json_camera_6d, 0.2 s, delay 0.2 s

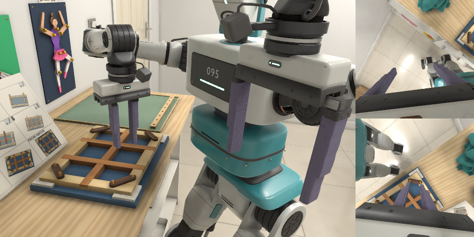R -138 57 724, -3 91 41, -81 22 -55, 36. L 131 68 403, -4 91 41, -53 -37 76, 128. Base. Camera 537, 3 -91 -41
{"right": {"position": [-0.138, 0.057, 0.724], "rotation": [0.592, 0.348, -0.727, -0.805, 0.219, -0.552], "gripper": 0.036}, "left": {"position": [0.131, 0.068, 0.403], "rotation": [-0.846, 0.192, -0.497, -0.531, -0.366, 0.764], "gripper": 0.128}, "base": [0.000, 0.000, 0.000]}

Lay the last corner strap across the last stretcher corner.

{"done": true}
